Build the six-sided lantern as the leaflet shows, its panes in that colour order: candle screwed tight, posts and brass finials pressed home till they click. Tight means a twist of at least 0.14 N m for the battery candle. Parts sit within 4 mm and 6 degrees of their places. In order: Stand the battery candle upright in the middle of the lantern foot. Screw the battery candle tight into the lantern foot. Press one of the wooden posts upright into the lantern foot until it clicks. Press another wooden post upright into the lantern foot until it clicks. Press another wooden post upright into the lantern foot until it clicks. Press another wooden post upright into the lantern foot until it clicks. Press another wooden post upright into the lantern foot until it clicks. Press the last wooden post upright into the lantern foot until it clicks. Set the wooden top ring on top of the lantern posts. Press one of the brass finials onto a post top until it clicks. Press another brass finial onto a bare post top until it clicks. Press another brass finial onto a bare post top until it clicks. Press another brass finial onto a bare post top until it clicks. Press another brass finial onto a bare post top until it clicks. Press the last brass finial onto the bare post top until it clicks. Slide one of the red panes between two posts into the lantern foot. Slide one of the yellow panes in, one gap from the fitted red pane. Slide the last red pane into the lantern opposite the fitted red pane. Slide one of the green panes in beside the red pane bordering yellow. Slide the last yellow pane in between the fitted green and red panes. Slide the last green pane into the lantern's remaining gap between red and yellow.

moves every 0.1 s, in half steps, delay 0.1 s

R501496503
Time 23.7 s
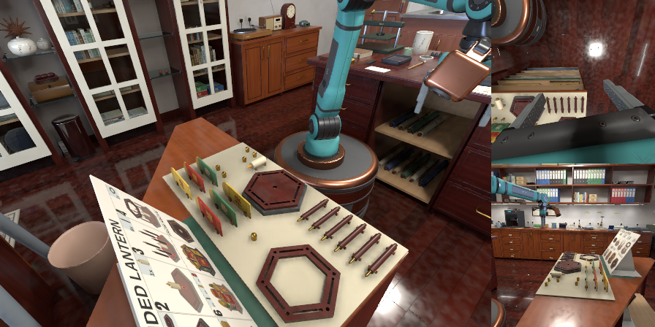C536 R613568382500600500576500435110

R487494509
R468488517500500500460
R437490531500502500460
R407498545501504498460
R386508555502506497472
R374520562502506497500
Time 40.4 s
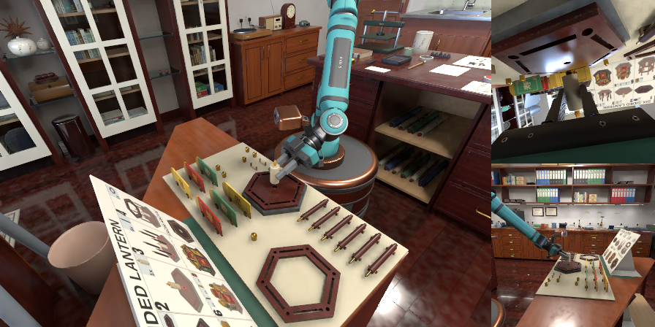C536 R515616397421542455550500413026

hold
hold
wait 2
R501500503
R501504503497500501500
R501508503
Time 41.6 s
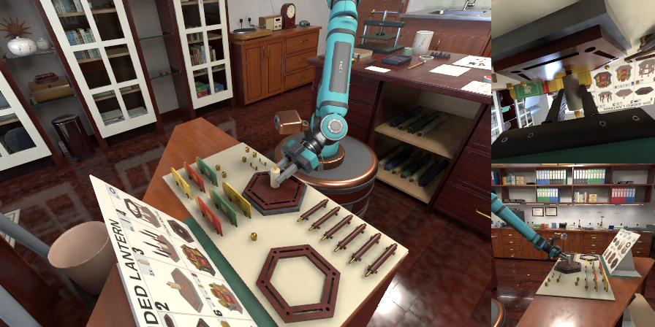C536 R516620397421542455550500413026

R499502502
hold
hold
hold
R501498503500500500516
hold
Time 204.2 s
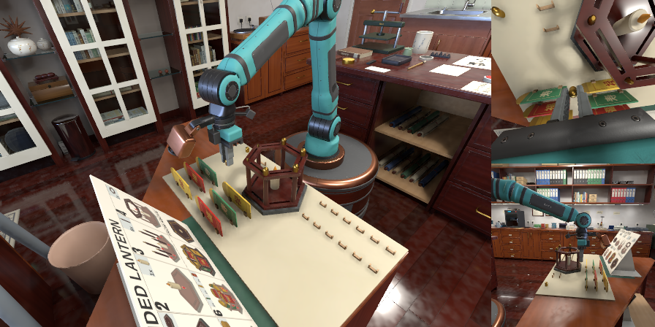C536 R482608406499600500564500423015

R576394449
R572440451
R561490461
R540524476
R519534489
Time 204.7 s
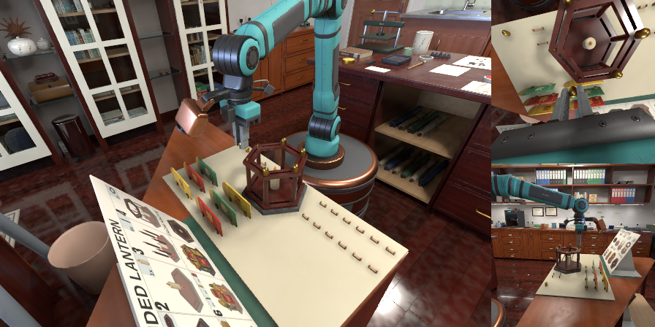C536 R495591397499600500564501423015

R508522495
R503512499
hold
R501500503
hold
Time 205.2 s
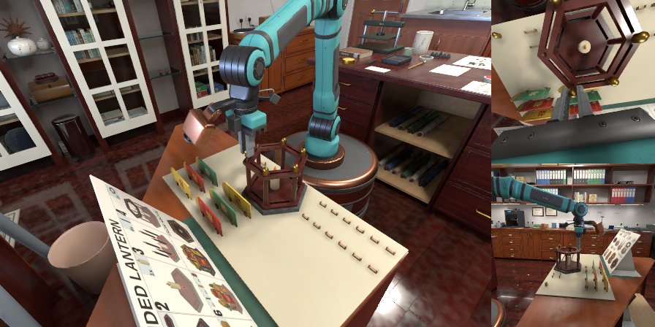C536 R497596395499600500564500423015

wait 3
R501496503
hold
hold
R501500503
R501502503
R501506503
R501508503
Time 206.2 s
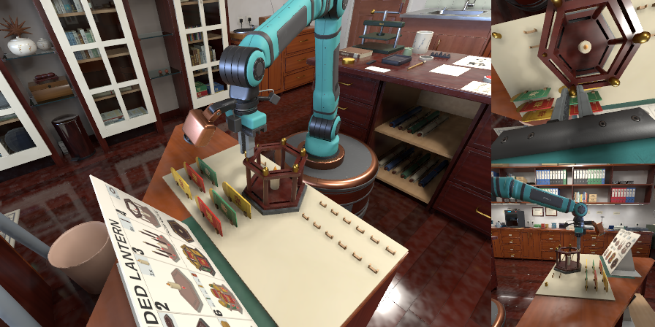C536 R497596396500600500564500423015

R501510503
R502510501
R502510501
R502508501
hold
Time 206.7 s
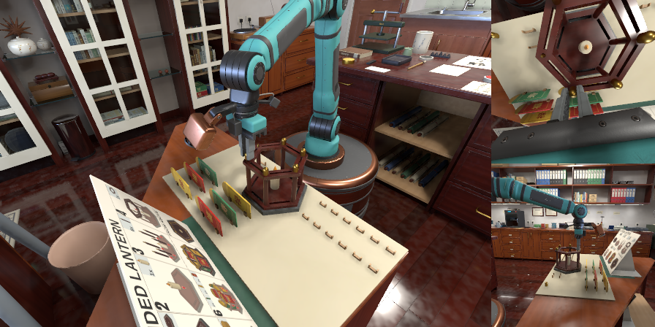C536 R497598396500600500564500423015

R499502502
hold
hold
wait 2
R501502503
R501506503
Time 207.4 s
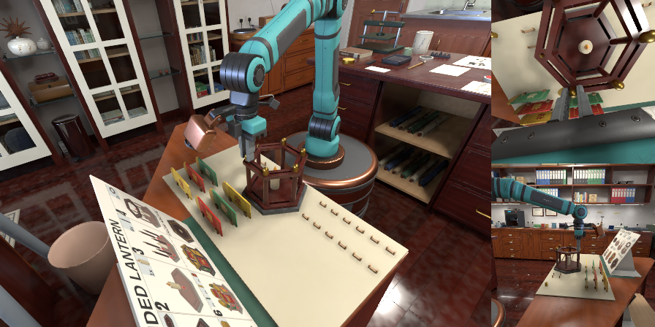C536 R497599396500600500564500423015

R501510503
R502512501
R502514501
hold
R501508503
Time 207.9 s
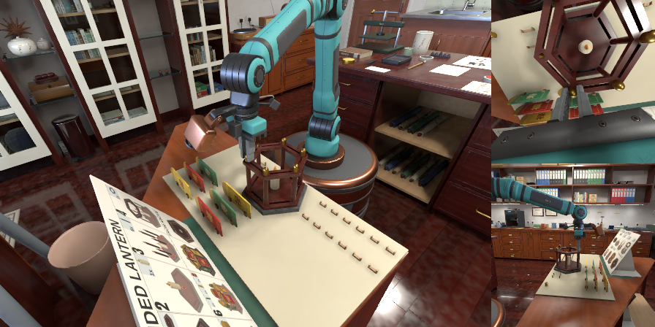C536 R497600396499600500564500423015

R501500503
R501496503
R501494503
R501492503
hold
hold
R501492503500500500517
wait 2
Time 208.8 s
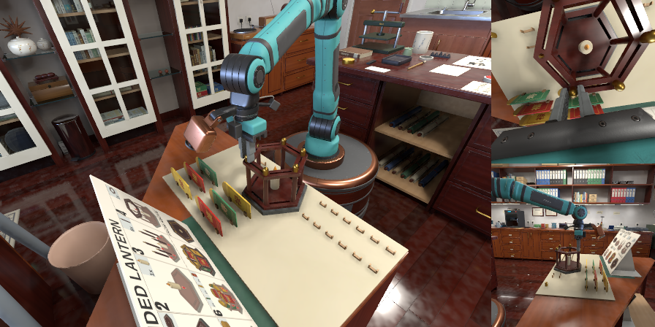C536 R497600396500600500564500423029

hold
R500496500
R500478500
R500458507
R499444531
R499446564
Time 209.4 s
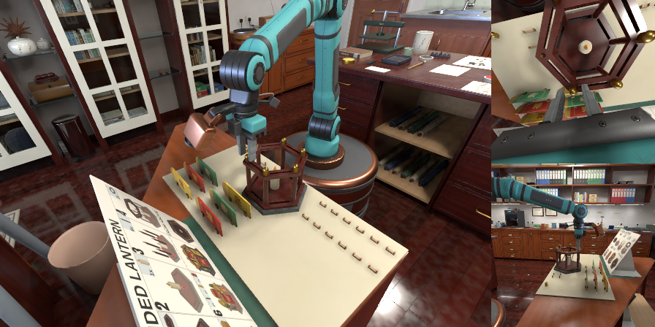C536 R497597396500600500564500423032

R499466602
R496492628
R495514644
R494532649
R495544647
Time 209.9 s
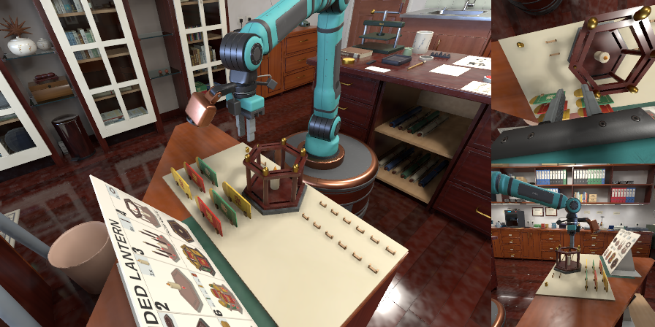C536 R496592414500600500564500423032

R495552644
R497562641
R498570637500500500500
R497582629
R498590618
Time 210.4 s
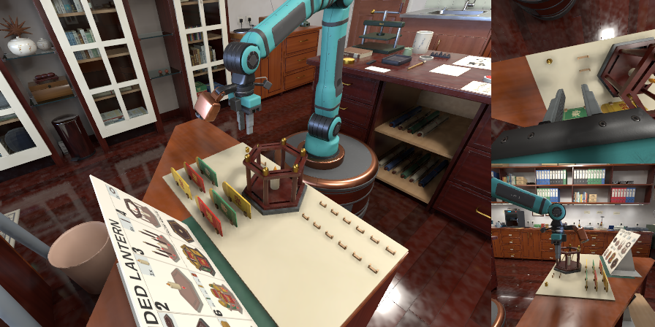C536 R495602442500600500564500423032

R498596592
R499592564
R501576536
R502556518
R502532508
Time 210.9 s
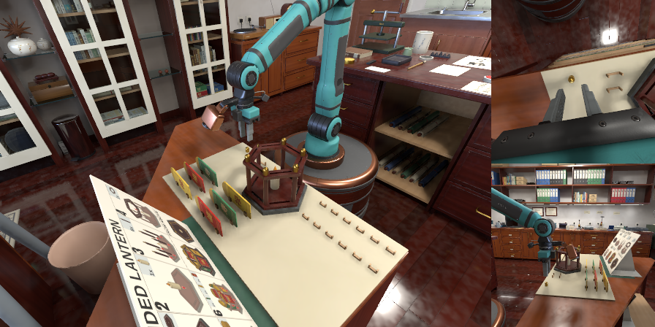C536 R495621459500600499564499423032

hold
hold
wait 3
R501498498
hold
hold
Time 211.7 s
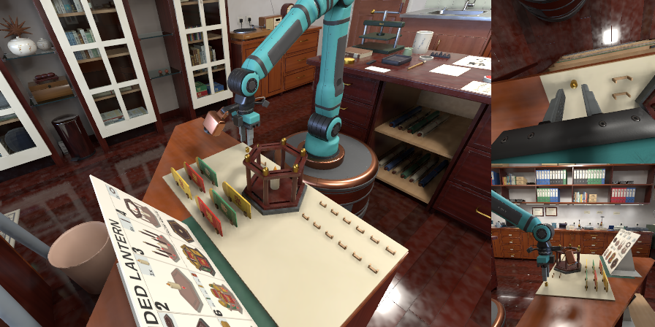C536 R495625459500600500564500423032

R503518499
R503534499
R503542499
R501538498
R502528501
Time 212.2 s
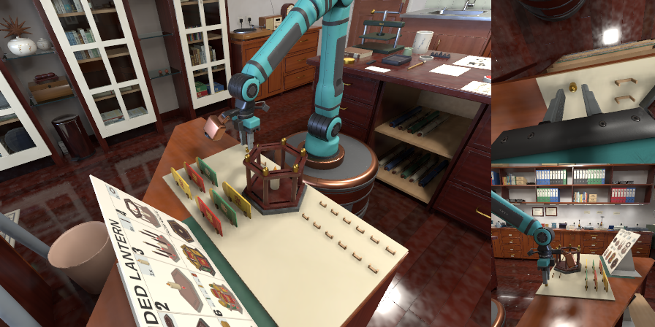C536 R495630459500600500564500423032

R502520501
R502512501
hold
hold
R500498500500500500468
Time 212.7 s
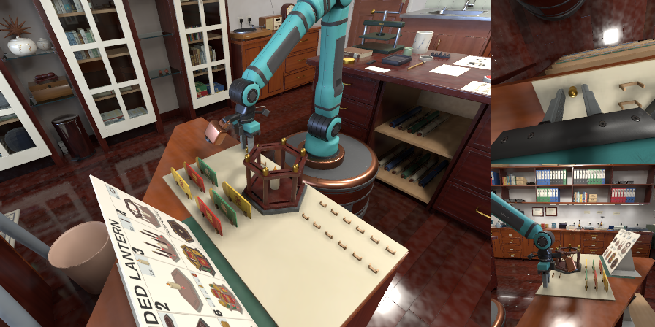C536 R495633459500600500564500423032

hold
hold
R502498501
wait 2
R502476501
R501454498
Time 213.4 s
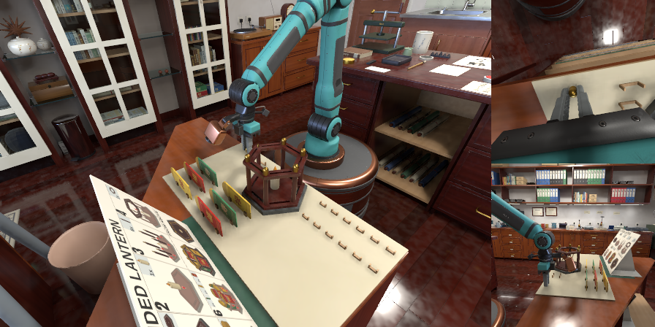C536 R495633459500600500564500423015

R503420488
R506396475
R513382454
R517380433
R521386411
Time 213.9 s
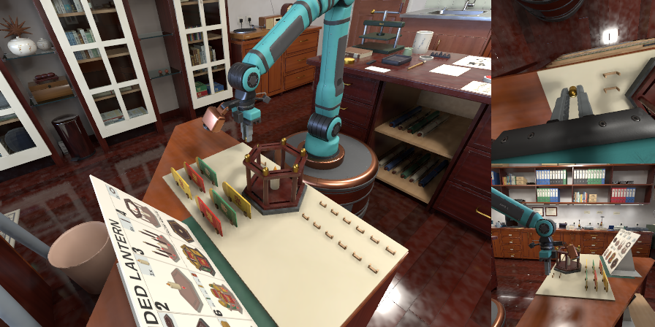C536 R496617455500600500564500423015

R524394396
R528406387
R529416381
R530428376
R529438374
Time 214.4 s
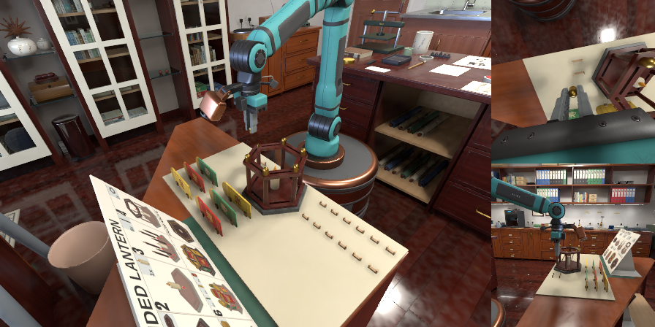C536 R500598434500600500564500423015

R526462386
R523488405
R516510439
R509520468
R505518489
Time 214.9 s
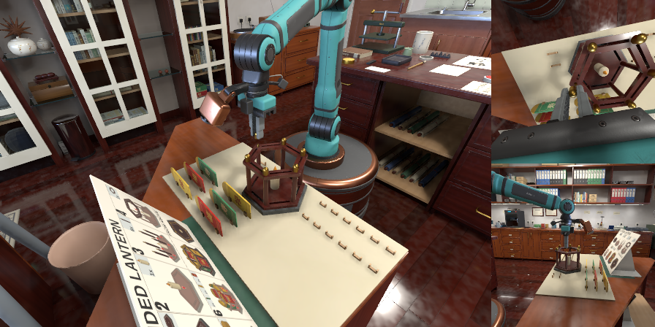C536 R505593414500600500564500423015

hold
hold
R501500503
hold
hold
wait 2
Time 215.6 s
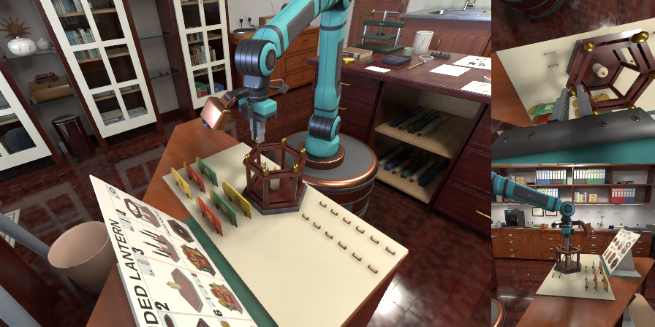C536 R505596414500600500564500423015

hold
R501498503
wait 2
R501498503
R501502503
R501506503
R501508503
R499510502
R500510500
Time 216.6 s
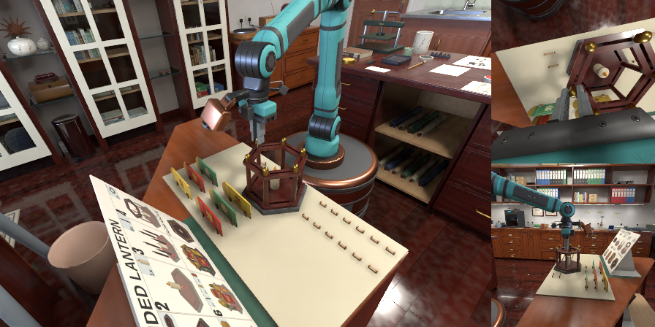C536 R505597414500600500564500423015

R500510500
R502508501
hold
hold
hold
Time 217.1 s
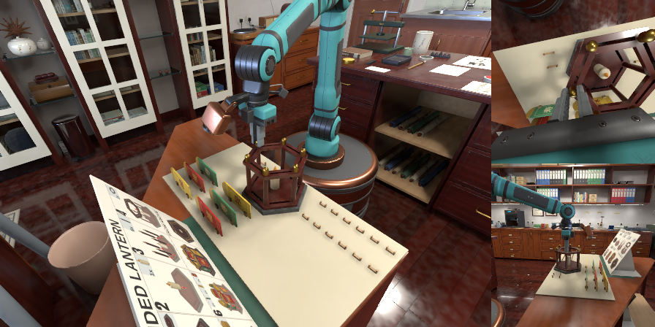C536 R505599414500600500564500423015

hold
R501504503
R501508503
R501512503
R502512501
R502514501
hold
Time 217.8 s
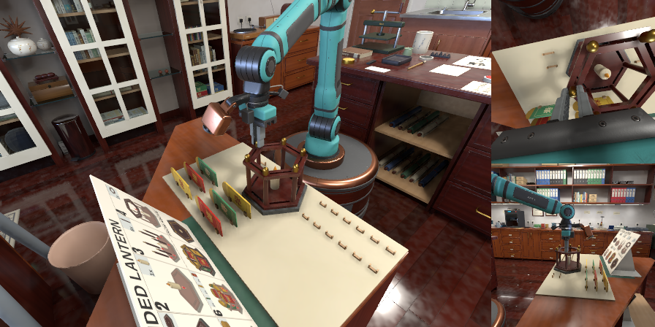C536 R505600414500600499564500423015

R500508500
R501500503
R501496503
R501494503
R501492503
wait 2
R501492503500500500517
hold
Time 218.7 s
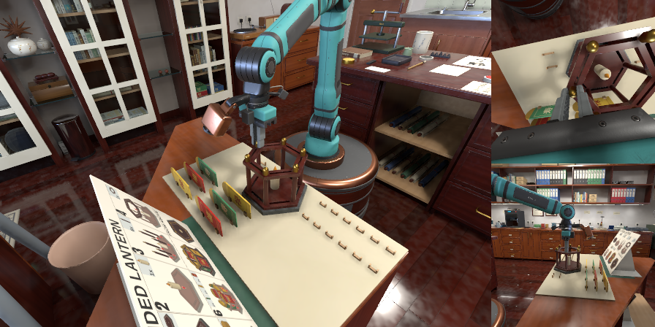C536 R505600414500600500564500423015

hold
hold
R500496500
R500478500
R496460502
R477454506498492503500
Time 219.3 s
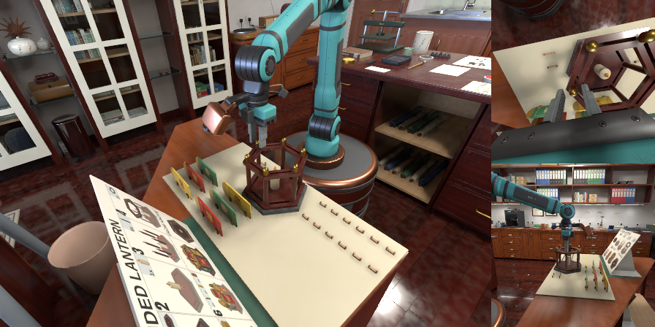C536 R505599414500600500564500423032

R453458510493482507486
R435474513488470511500
R426488514484462514500
R426496514483456515500
R426502514481454514500
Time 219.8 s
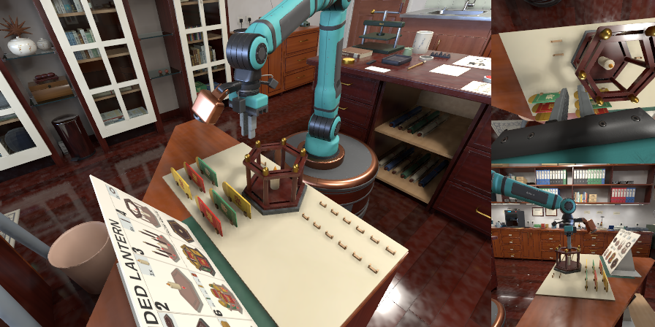C536 R496592415496600495573499432018

R428504513481454514500
R428506513480454513500
R429508511478454512500
R429508511476454511500
R430510512476454508500
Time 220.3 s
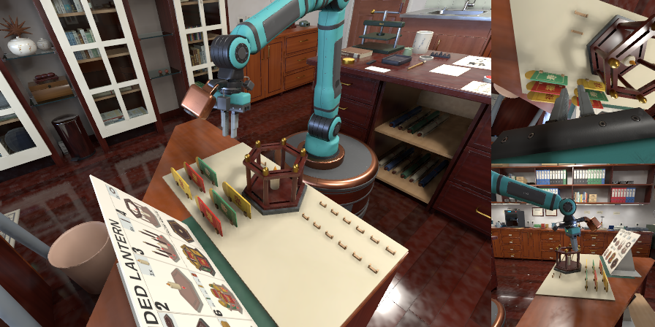C536 R482593418491598480591500458018

R430510512476456508500
R432512513477456506500
R433512512476456504500
R436514511476454501500
R436514511476454501500
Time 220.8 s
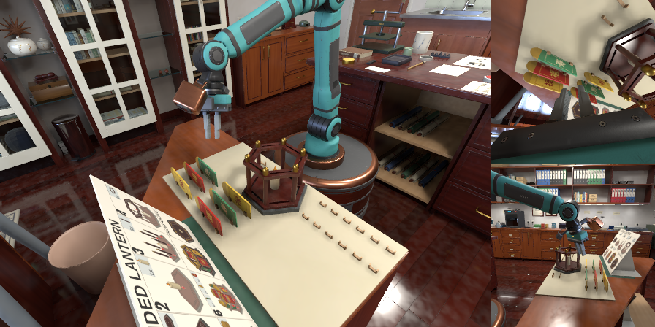C536 R469596420496593463599500488018

R437516512476454501500
R439518513475454498500
R439520513476454496500
R442522512477454495500
R444524514478454493500
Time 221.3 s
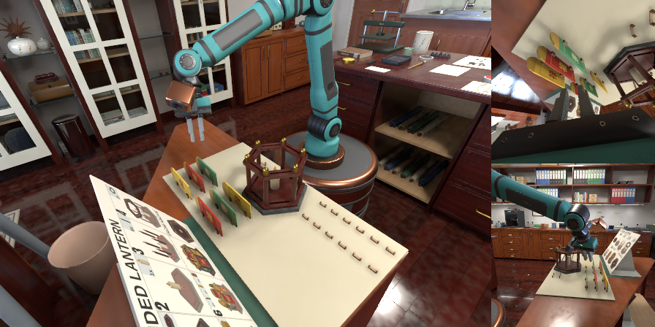C536 R456600422510585449598500519018

R446528513478454490500
R448532514479454489500
R454538513479456489500
R461548513482462491500
R472554510487468491500
